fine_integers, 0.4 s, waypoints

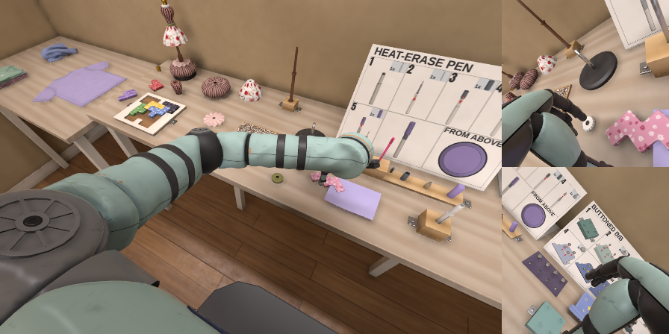R 399 -526 306, 0 0 -100, 100 0 0, 81, tips 13 -10 103, 18 89 104, 3 89 105. L 513 81 55, -1 1 -100, -72 -69 0, 43, tips 13 -1 105, 13 -77 105, 5 -37 62. Base. Head 29 48. Camera 99 36 567, 53 33 -78, 48 -87 -4
39889,-52601,30563,-22200,-22219,-27,8060,1261,-1029,10332,1784,8900,10427,339,8949,10526,51302,8069,5531,-28848,12358,142,4313,1259,-127,10455,1268,-7727,10545,531,-3673,6221,0,0,0,5059,8377

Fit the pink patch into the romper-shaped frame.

39883,-52604,30552,-22187,-22200,6,8060,1260,-1024,10333,1784,8896,10429,338,8945,10527,53057,1620,4892,-28352,13380,8,4269,1247,-198,10457,1271,-7748,10543,533,-3677,6145,-19,30,4,5057,8374
